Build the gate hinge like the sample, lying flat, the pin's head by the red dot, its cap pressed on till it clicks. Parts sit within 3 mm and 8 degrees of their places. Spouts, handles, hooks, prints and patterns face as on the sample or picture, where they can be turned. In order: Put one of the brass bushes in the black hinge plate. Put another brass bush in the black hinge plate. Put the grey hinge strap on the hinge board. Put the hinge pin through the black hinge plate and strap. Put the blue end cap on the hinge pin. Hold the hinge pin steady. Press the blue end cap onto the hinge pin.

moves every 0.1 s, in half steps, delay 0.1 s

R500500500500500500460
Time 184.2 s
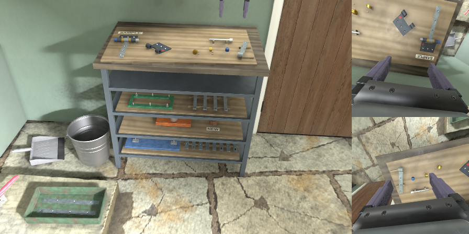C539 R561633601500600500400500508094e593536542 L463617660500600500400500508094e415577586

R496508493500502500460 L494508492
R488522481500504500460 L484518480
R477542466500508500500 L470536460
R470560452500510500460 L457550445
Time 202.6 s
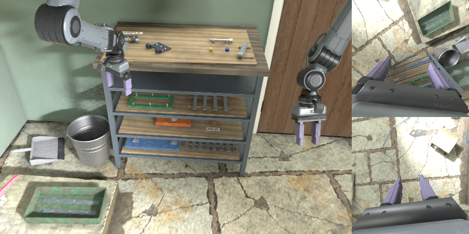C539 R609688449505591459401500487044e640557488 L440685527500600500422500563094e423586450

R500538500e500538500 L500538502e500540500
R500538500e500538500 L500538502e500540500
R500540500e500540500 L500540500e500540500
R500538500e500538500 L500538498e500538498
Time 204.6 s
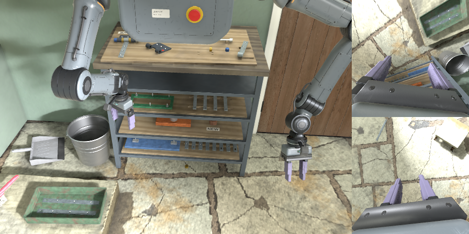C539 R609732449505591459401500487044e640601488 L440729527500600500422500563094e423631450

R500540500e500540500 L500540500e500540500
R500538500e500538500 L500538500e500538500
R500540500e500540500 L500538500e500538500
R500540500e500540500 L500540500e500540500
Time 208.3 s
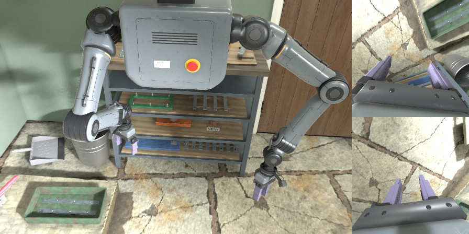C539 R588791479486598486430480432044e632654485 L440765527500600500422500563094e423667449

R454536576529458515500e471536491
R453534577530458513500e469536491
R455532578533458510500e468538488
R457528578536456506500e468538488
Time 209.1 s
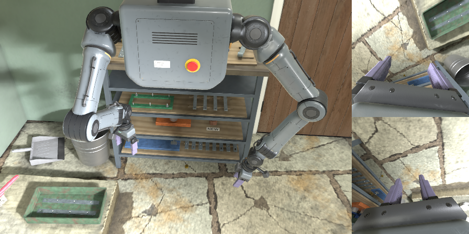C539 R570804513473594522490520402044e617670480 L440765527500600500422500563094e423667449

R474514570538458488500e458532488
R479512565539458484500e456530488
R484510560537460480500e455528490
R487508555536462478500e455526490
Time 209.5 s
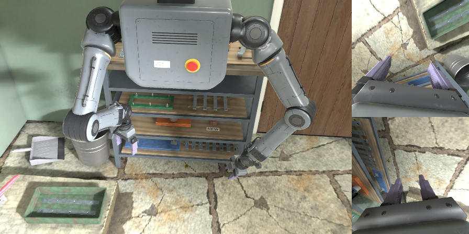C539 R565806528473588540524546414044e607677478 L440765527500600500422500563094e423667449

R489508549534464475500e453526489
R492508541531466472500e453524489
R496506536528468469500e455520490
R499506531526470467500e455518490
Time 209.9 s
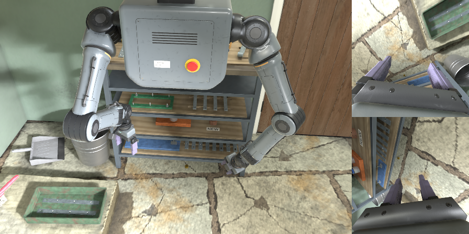C539 R563808538478582553555555437044e597682476 L440765527500600500422500563094e423667449

R500506525524472467500e455518492
R500504516522474466500e457514492
R502504511518476465500e459512492
R503506507516478467500e461512493
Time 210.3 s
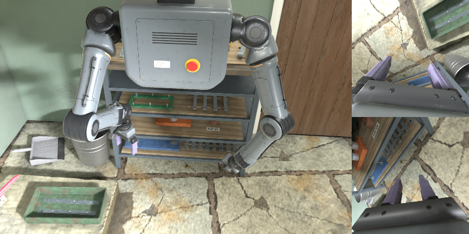C539 R563809542487576563579547460044e588685474 L440765527500600500422500563094e423667449

R503504505514478466500e463510493
R502504499510480467500e464508494
R503504497507482469500e466506496
R503504495507484471500
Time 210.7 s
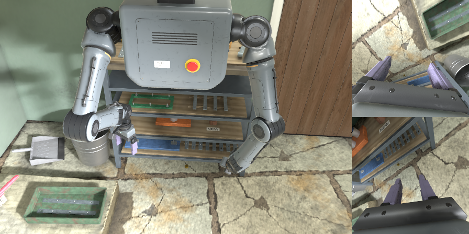C539 R564810542495573568593528477044e580687473 L440765527500600500422500563094e423667449

R501504494506486475500e470506497
R499504494503488476500
R498504489501488480500e477502495
R500502492502490482500e481502495
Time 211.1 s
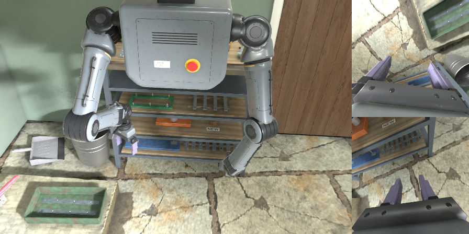C539 R564811541501572570599510487044e574688473 L440765527500600500422500563094e423667449

R502502492501492486500e484502498
R499502494501494488500e488502499
R501502494500496492500
R499500498499498496500
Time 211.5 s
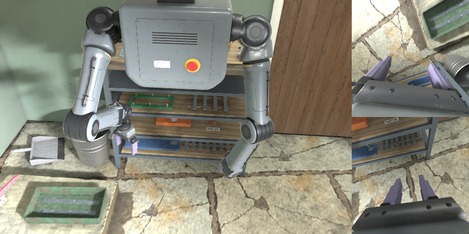C539 R564812539505571571600501492044e572688472 L440765527500600500422500563094e423667449

R500500498
R500500500500500498500
hold
hold
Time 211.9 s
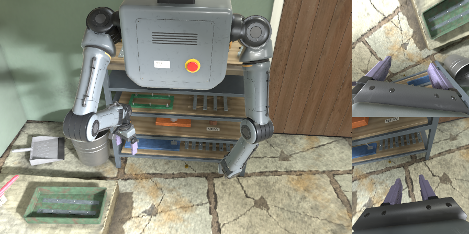C539 R564811539505571571600500493044e571688472 L440765527500600500422500563094e423667449

hold
R500502498 L500502500
R500508498e496508499 L500508500e500508500
R500516500e499516498 L500516500e500516500
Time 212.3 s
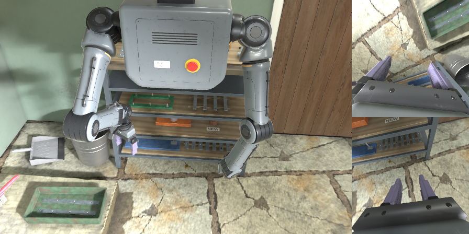C539 R564812539505571570600500493044e571689472 L440766527500600500422500563094e423668449

R500524502e500524498 L500524500e500524500
R500530500e500532498 L500530500e500530500
R500538500e500538500 L500536500e500536500
R500544500e497542505 L500544500e500542502
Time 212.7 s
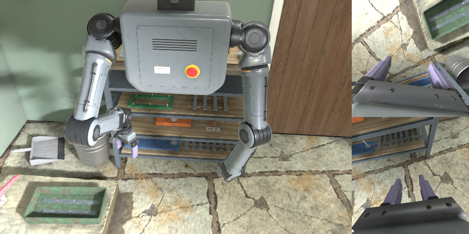C539 R564819539506571570600500493044e570696473 L440773527500600500422500563094e423674449

R500550502e493544513 L500550500e499544504
R500548500e496544509 L500546500e500542502
R500544502e499542504 L500542502e500542500
R500540498e500540498 L500540500e500542500
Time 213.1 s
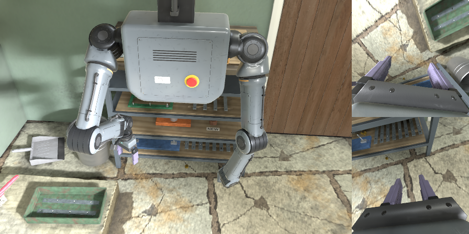C539 R564830539505571571600500493044e569706475 L440784527500600500422500563094e423684450

R500540498e500540498 L500540498e500540500
R500540498e500540500 L500540500e500540500
R500538500e500540498 L500540500e500540500
R500540502e500540500 L500540500e500540500
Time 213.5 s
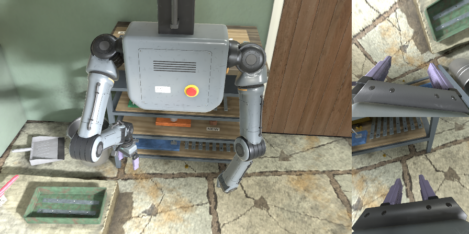C539 R564839539505571571600500493044e569715474 L440793527500600500422500563094e423693450

R500540500e502540499 L500538500e500540500
R500540500e500540500 L500540500e500540500
R500540498e500540500 L500540500e500540500
R500538500e500540498 L500538500e500540500
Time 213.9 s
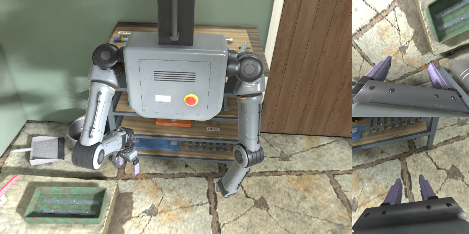C539 R564848539505571571600500493044e569724475 L440802527500600500422500563094e423702450

R500540502e500540500 L500540500e500540500
R500542500e500540500 L500540500e500540500
R500538500e503540497 L500538500e500540500
R500540500e500540498 L500540500e500540500
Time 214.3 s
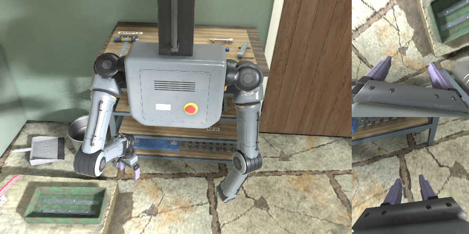C539 R564857539505571571600500493044e570733474 L440811527500600500422500563094e423711450

R500540498e500540498 L500540500e500540500
R500540500e500540500 L500542500e500542500
R500542500e500540502 L500542500e500540500
R500542502e500542502 L500542500e500540500
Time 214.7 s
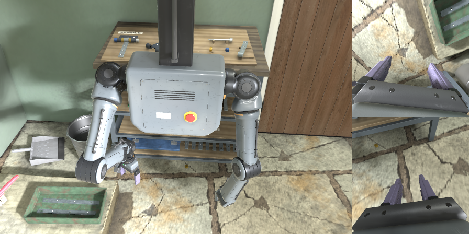C539 R564866539505571570600500493044e569742474 L440820527500600500422500563094e423720450

R500540500e500540498 L500540500e500540500
R500538500e503538497 L500538500e500540500
R500540498e500540500 L500540500e500540500
R500540500e500540502 L500540500e500540500
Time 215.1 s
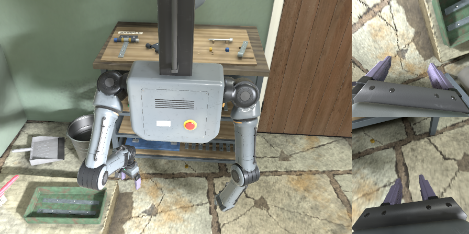C539 R564875539505571570600500493044e569751474 L440829527500600500422500563094e423729450

R500540500e500540500 L500538500e500540500
R500540500e500540500 L500540500e500540500
R500538500e501538496 L500538500e500540500
R500536500e503538495 L500536500e500540498
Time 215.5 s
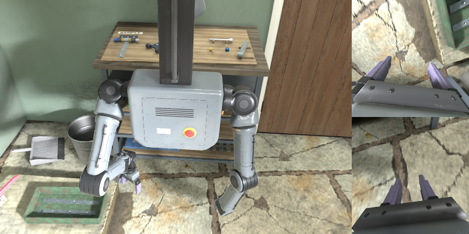C539 R564884539505571571600500493044e569760474 L440838527500600500422500563094e423738450

R500534500e507536489 L500532500e501538496
R500526500e509532488 L500526500e501534496
R500518500e506520493 L500518500e500522498
R500510500e500510498 L500512500e500510500
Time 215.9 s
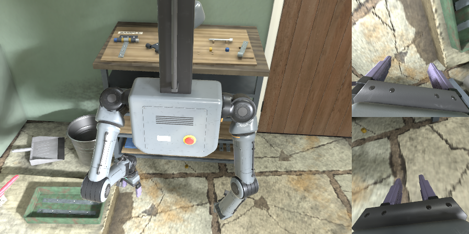C539 R564890539505571570600500493044e571767472 L440843527500600500422500563094e423745449

L500506500e500504500
hold
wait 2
B501501500
B506506500
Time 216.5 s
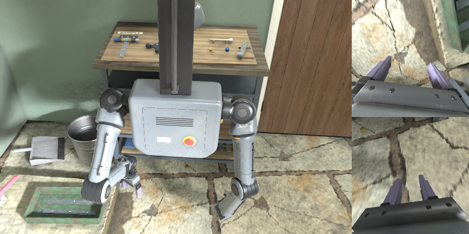C539 R564890539505571570600500493044e571767472 L440844527500600500422500563094e423746449

B514513500
B523521500
B530528500
B536534499
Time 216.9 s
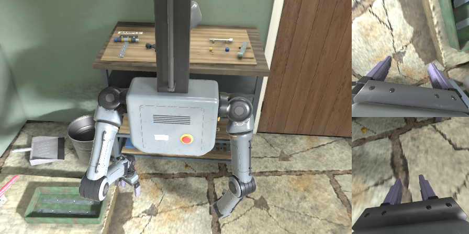C539 R559890545506571570600499493044e563767482 L435844533500600500422500563094e415746459

B541538499
B544541500
B546543500
B547544499
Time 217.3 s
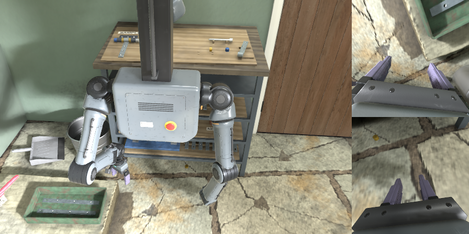C539 R542890567505571571600500493044e546767502 L418844554500600500422500563094e398746480

B546543499
B544541500
B540537500
B535532500
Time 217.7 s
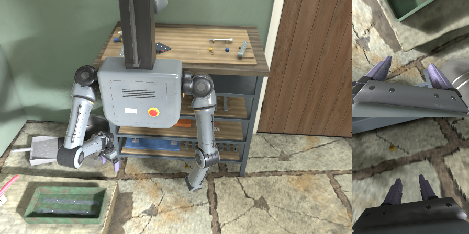C539 R522890592505571571600500492044e529767523 L398844579500600500422500563094e381746501

B528526500
B521520500
B514513500
hold
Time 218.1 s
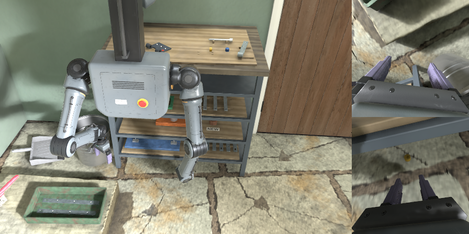C539 R514890602506571571600500492044e521767534 L390844590500600500422500563094e373746512

hold
hold
hold
hold
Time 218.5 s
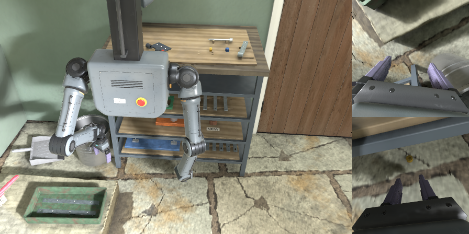C539 R515890600506571570600499492044e521767534 L391844588500600500422500563094e373746512

hold
hold
hold
hold
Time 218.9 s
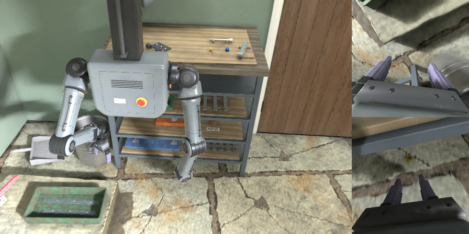C539 R514890602506571571600500492044e521767534 L390844590500600500422500563094e373746512

R507508514500500500494
R506514536
R502518552
R504520554
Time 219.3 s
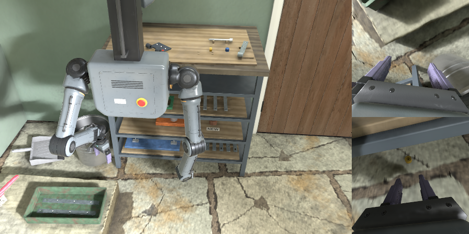C539 R515893608506571571600500492040e519769541 L391844589500600500422500563094e373746512

R506518546
R505514530
R506508512
hold
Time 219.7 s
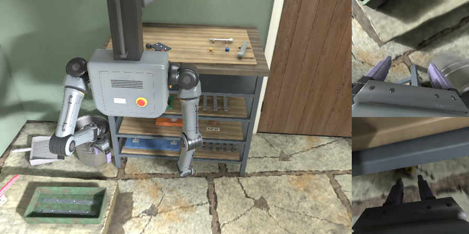C539 R516896615506570571600500492038e517771550 L390844590500600500422500563094e373746512

hold
hold
R499504514
R500508527
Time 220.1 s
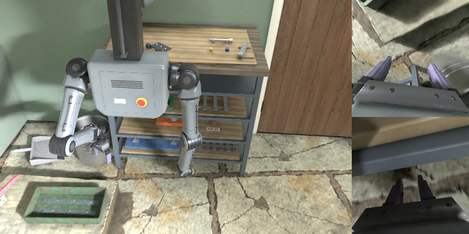C539 R516896615506571570600500492038e517772552 L390844589500600500422500563094e373746512

R499508533
R499506531
R500504525
R502504519
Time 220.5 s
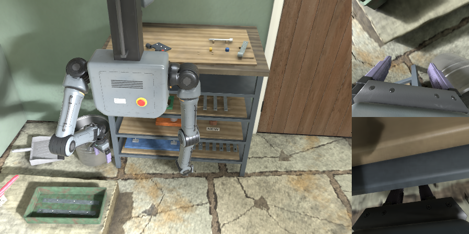C539 R516898622506570571600500492038e514772560 L390844590500600500422500563094e373746512

R502502517
R502502517
hold
R499500504
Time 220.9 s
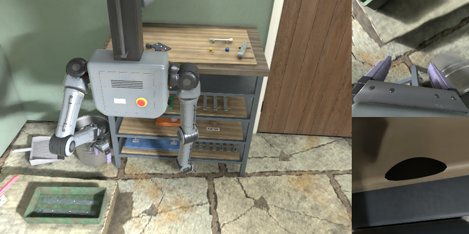C539 R517898625506571571600500492038e513772564 L390844589500600500422500563094e373746512

R499500504500500500462
hold
R499500504
hold
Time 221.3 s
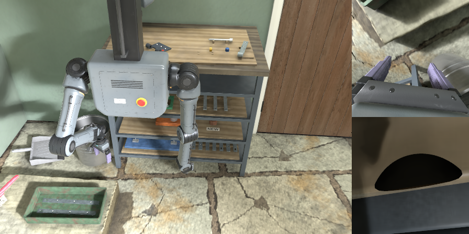C539 R517898626505571571600500492027e513772564 L390844589500600500422500563094e373746512

hold
hold
hold
hold
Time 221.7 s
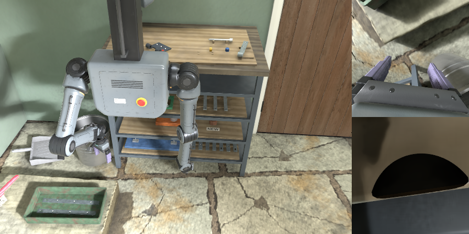C539 R516898626505571571600500492023e513772564 L390844589500600500422500563094e373746512

hold
R500498484 L491502494
R497496469 L482502490
R497496458 L472504481
R498498456 L463506475
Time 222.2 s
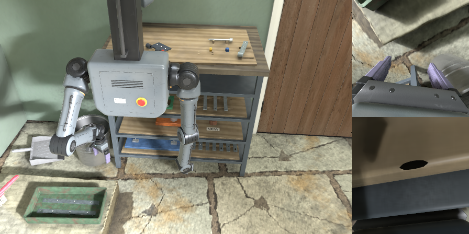C539 R516898622506571570600500492023e515772558 L388844588500600500422500563094e375744510

R497494460 L455508473
R496488464 L449510472
R496476454 L451508474
R497462440500502502500 L456506476
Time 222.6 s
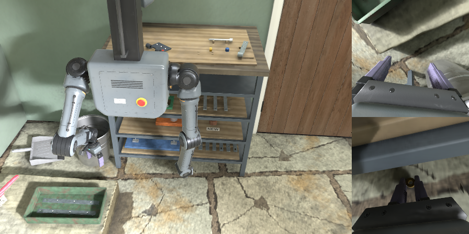C539 R515896613506571570600500492023e518771546 L377846582500600500422500563094e377741507

R501448424499512514500e539462386 L465506475
R506438421495522530500e542450382 L472506479
R512442439494536546500e540448405 L479504485
R517452463491548557500e532454432 L485504493
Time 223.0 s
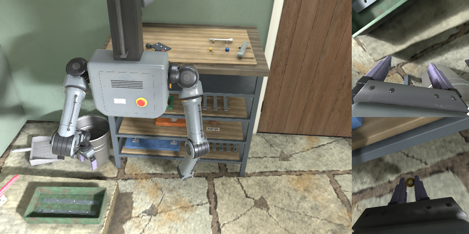C539 R516884596503574567597515479023e527761522 L370848577500600500422500563094e377740506

R518460477488554563500 L493502503
R517462479484556562500
R516462473482558560500
R518462467480560559500
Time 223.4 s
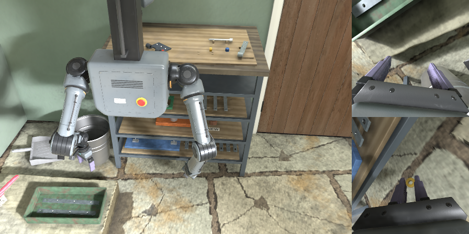C539 R520875590493580560563549441023e532752511 L368848577500600500422500563094e376740506

R518462465478560559500
R518462467475560556500e499470467
R519462472473562553500
R516462473472562551500
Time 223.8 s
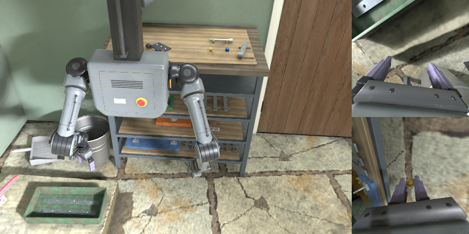C539 R524866582483585550505551414023e532745503 L369848576500600500422500563094e376740506

R517462469470562549500
R518464467469562546500
R517466471470558542500
R514470476471552536500
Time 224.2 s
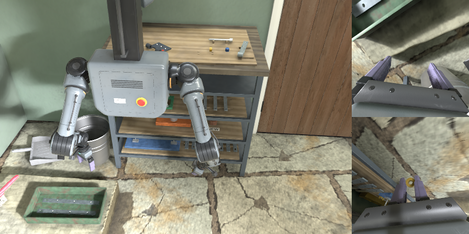C539 R527858576473587541450523417023e532740499 L368848577500600500422500563094e376740506

R510478484478538526500
R506486491486526517500
R503494495492514508500
hold
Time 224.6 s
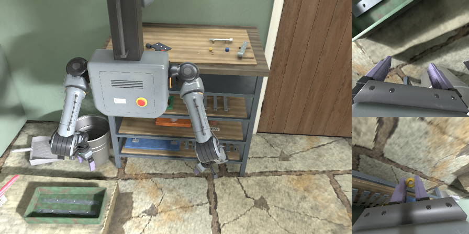C539 R530853572468588535427501432023e532739498 L369848577500600500422500563094e376740506

hold
hold
R500498500
R500496500 L500496500
R500492500e496494501 L500490500e504492499
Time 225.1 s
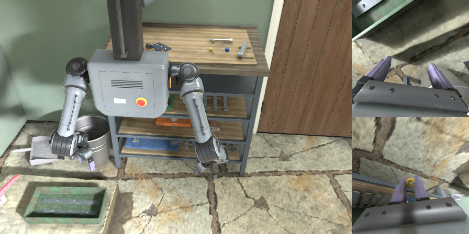C539 R530853572468588535427500432023e532739498 L368848577500600500422500563094e376740506

R500484500e496486501 L500484500e504484501
R500478500e498478501 L500478500e500478502
R500472500e500474502 L500474500e498472501
R500466500e500466502 L500466500e500466500
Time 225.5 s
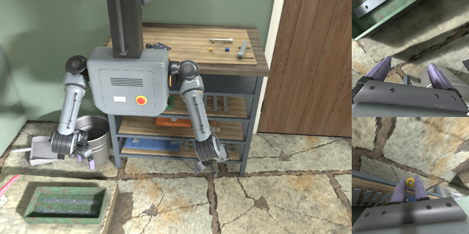C539 R530848572468588535427500432023e532735498 L369843577500600500422500563094e377735506

R500460500e502462500 L498460500e500460500
R500456500e500458498 L500456500e500458498
R500450500e501456496 L500450500e503456497
R500452500e500456498 L500454500e502458499
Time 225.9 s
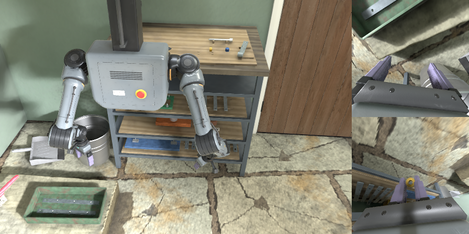C539 R530839572468588535427500432023e532725497 L368834577500600500422500563094e377726505

R500458500e502458500 L500458500e500458500
R500458500e502460500 L500458500e500458500
R500458502e500460500 L500458500e500460500
R500462500e500462502 L500462500e500462502
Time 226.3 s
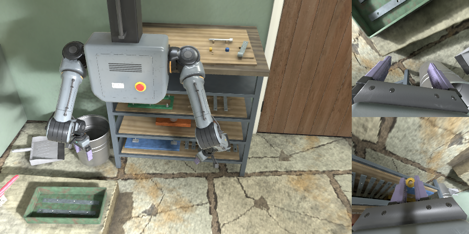C539 R530829572468588535427500432023e532715497 L368824577500600500422500563094e377716505

R500462500e500462502 L500462500e500460502
R500460500e500460502 L502460500e500460500
R500458500e500460500 L502458500e500460500
R500460500e500460500 L500460500e500460500
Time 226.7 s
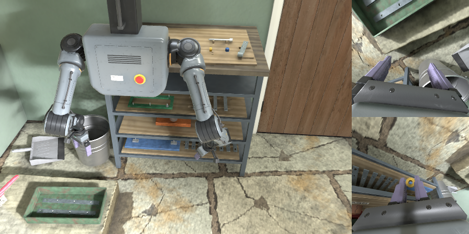C539 R530819572468588535427500432023e532706497 L369814577500600500422500563094e377707505

R500458500e500460500 L498460500e500460500
R500460500e502460500 L500460500e500460500
R500462500e501462502 L500462500e500460500
R500462500e500462502 L500462500e500460502
